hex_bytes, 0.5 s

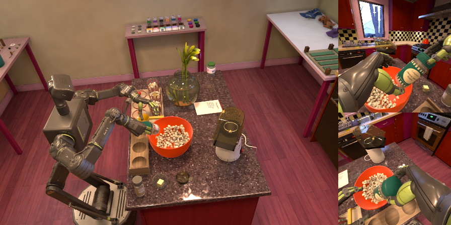R -200 1028 1044, 27 74 61, 76 23 -61, 56, tips 15 10 124, 24 82 126, 6 82 125, -10 43 56, -22 41 51. L -196 1062 1170, 22 65 -73, -92 39 7, 80, tips 15 1 124, 21 -95 125, 4 -95 125, -13 -95 122, -27 -93 108. Base. Camera 2267, -5 66 75, 100 7 0

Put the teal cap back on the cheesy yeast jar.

59292356C7B358345B91B7F87F28007FF8157FE80080080080080080080080080044BA664D05F55C584A28D800800800800800800800800800800800800800800800800800800
